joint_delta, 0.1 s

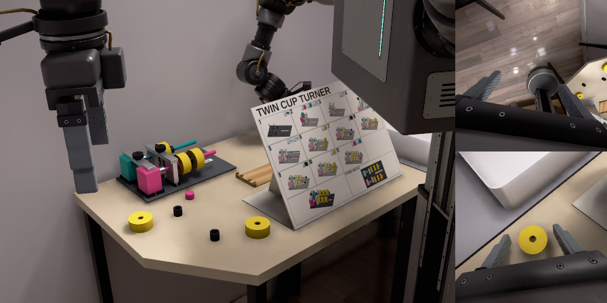R joints 56 78 -124 94 -67 0 104, 34 -605 48, -71 -2 -71, -2 100 0, 80. L joints 131 32 -129 89 -76 34 140, 560 332 439, 0 0 -100, 0 -100 0, 110. Torso joints 854. Camera 466 846 668, -9 -90 -42, -99 12 -4

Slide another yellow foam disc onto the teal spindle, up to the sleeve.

R472474497467530511497500
